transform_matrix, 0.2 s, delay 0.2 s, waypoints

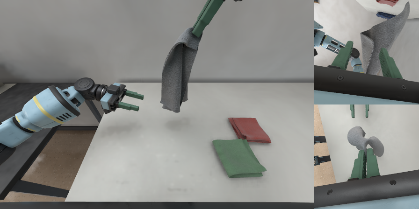R 513 -100 1258, 0 43 -90, 100 2 0, 4. L 493 74 1023, -20 -97 -15, 98 -20 0, 53. Base. Head 0 46. Camera 192 0 1319, 70 0 -72, 0 -100 0
right matrix: -0.016 1.000 -0.003 0.513 0.902 0.016 0.431 -0.100 0.431 0.004 -0.902 1.258; gripper: 0.004
left matrix: 0.033 0.979 -0.200 0.493 0.146 -0.202 -0.968 0.074 -0.989 0.003 -0.150 1.023; gripper: 0.053
base: 0.000 0.000 0.000
head: 0.001 0.798

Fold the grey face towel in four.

right matrix: -0.014 1.000 -0.009 0.513 0.904 0.017 0.426 -0.100 0.426 -0.002 -0.905 1.258; gripper: 0.003
left matrix: 0.044 0.929 -0.367 0.499 0.098 -0.370 -0.924 0.024 -0.994 0.005 -0.108 1.029; gripper: 0.055
head: 0.001 0.799
